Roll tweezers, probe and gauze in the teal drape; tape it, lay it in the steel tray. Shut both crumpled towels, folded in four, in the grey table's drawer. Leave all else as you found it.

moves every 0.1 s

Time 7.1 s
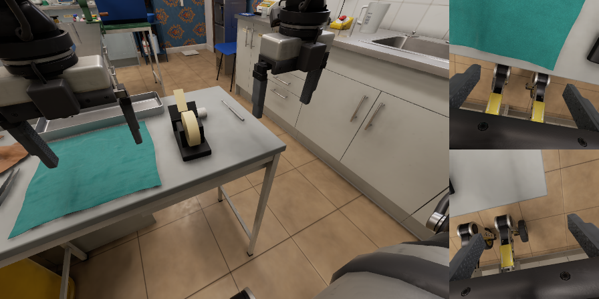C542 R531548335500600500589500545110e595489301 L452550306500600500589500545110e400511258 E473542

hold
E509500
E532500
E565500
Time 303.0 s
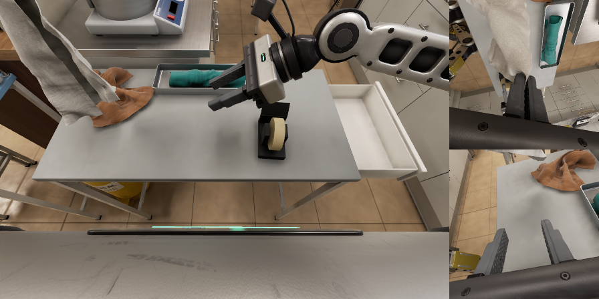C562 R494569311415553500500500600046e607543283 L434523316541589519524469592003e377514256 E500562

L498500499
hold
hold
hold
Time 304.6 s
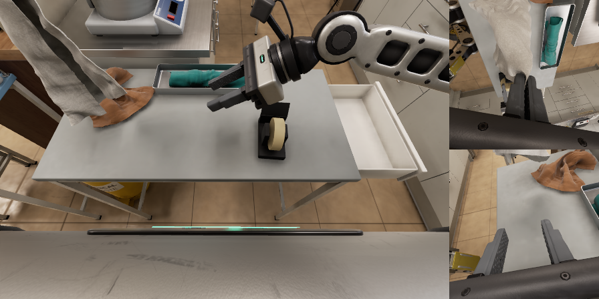C562 R494569311415553500500500600046e607544283 L434523316540589519524470592003e377514256 E500562

hold
hold
hold
hold
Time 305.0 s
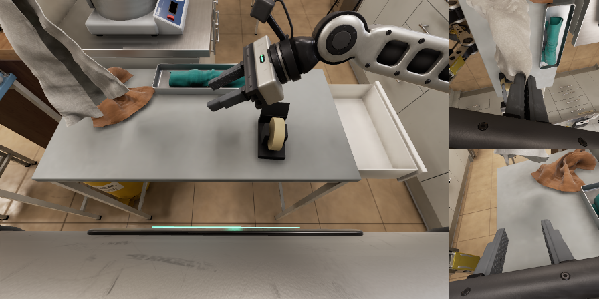C562 R494569311415553500500500600046e607544283 L434523316540589519524470592003e377514256 E500562

hold
hold
hold
hold
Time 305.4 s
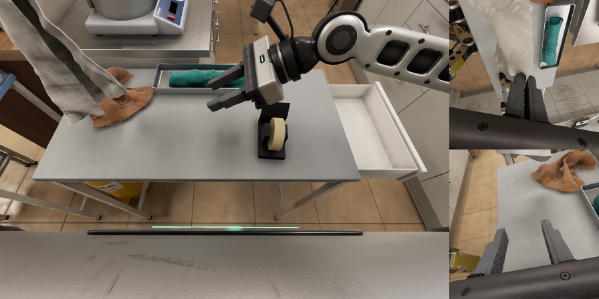C562 R494569311415553500500500600046e607544283 L434523316540589519524470592003e377514256 E500562

hold
hold
hold
hold
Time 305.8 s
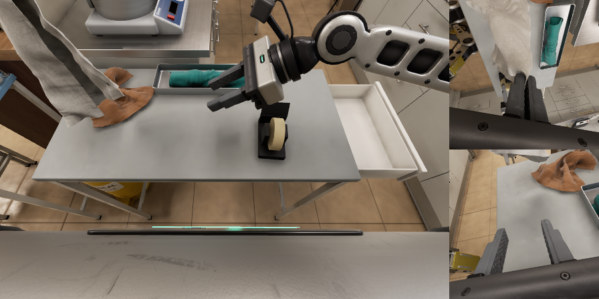C562 R494569311415553500500500600046e607544283 L434523316540589519524470592003e377514256 E500562

hold
hold
hold
hold
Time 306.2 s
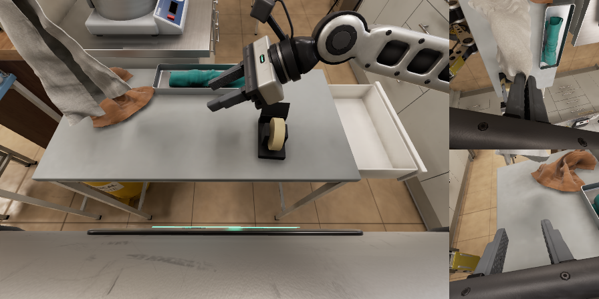C562 R494569311415553500500500600046e607544283 L434523316540589519524470592003e377514256 E500562

hold
hold
hold
hold
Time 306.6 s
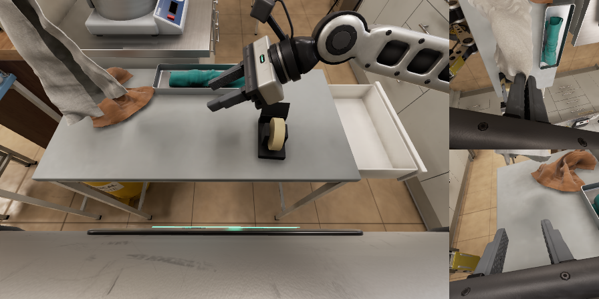C562 R494569311415553500500500600046e607544283 L434523316540589519524470592003e377514256 E500562

hold
hold
hold
hold
R497499500500499501500 L500499500
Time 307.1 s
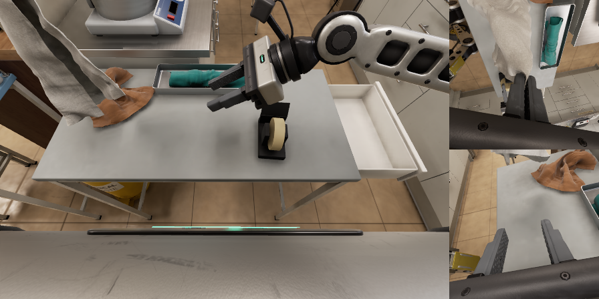C562 R494569311415553500500500600046e607544283 L434523316540589519524470592003e377514256 E500562

R493497501500498502500 L500497500500500499500
R487495501499497504500 L500495500
R482494501499497505500 L500493500
R477492501500496507500 L500491501
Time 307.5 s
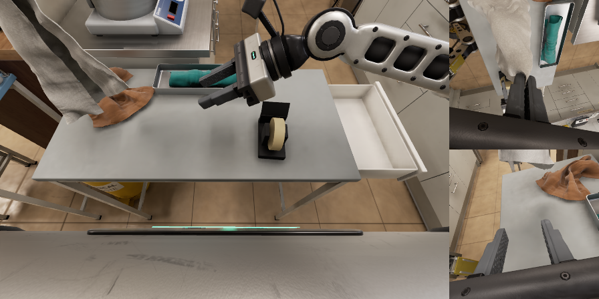C562 R489567311413548496496501600046e603546286 L434521316541589519523469592003e377513257 E500562

R474491501500495508500 L500491501
R474492501499495508500 L500492500
R474493501499495508500 L500492500
R473494500499495508500e477513508 L500492500
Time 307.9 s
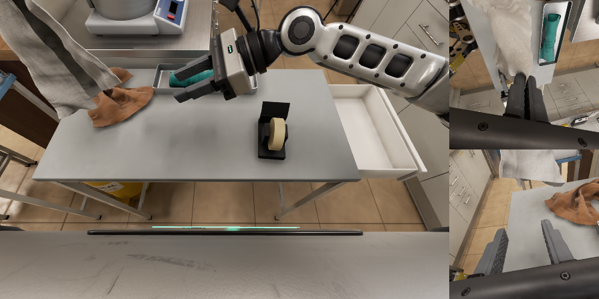C562 R477564311408537488488501599046e594552290 L434517316541589519523469592003e378512258 E500562

R473495500499494509500e475514507 L500493500
R474496500499494509500 L500494500
R474496499498494509500 L500494500
R474496499498494509500 L500494500
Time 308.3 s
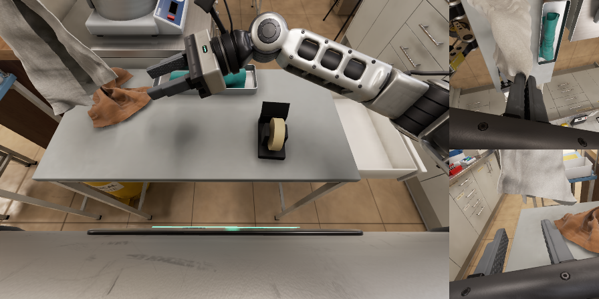C562 R467562311405526480480500598046e582559292 L434515316541589519523469592003e379511259 E500562

R474496499498495509500 L500494500
R476497499498495508500 L500495500
R480498499498495507500 L500497500
R486499500499497505500 L500498500
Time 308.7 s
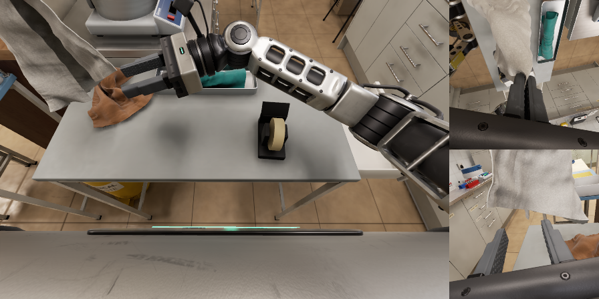C562 R454560311405511470470501595046e569566292 L434512316541589519523469592003e379510260 E500562

R491499500500499503500 L500498500
hold
hold
hold
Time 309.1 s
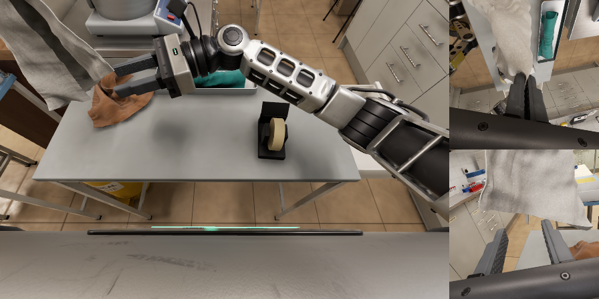C562 R452560311405509469469500595046e566567292 L434512316541589519523469592003e379510260 E500562

hold
R498500499
R494500499
R490501498
R486502496e490498503
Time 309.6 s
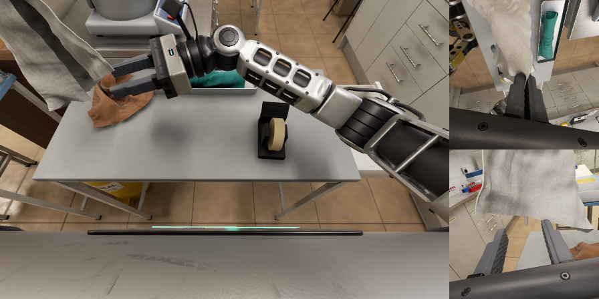C562 R450560310405509469469500595046e564567292 L434512316541589519523469592003e379510260 E500562

R484502495e488498503
R483502495e487499502
R483501495499500500500
R483501496
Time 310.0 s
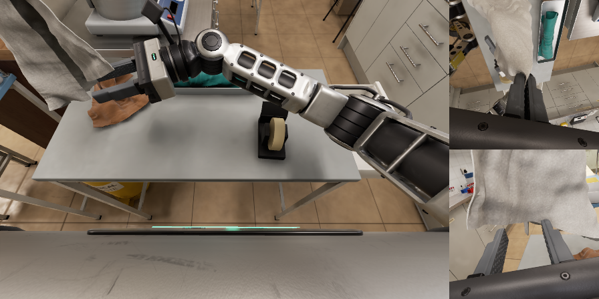C562 R442561308405509469469500595046e558567293 L434512316541589519523469592003e379510260 E500562

R483502496
R484502495
R484502495
R485501496
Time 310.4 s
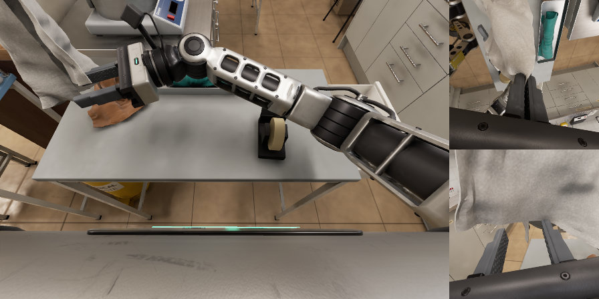C562 R435562306405508469469501595046e552567293 L434512316541589519523469592003e379510260 E500562

R489501497
R494501498
R497501499
hold
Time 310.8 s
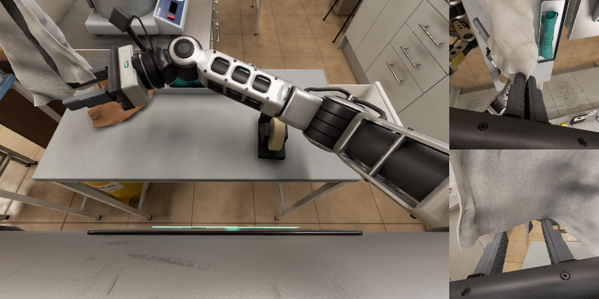C562 R431562305405509469469501595046e549567292 L434512316541589519523469592003e379510260 E500562

hold
hold
hold
hold
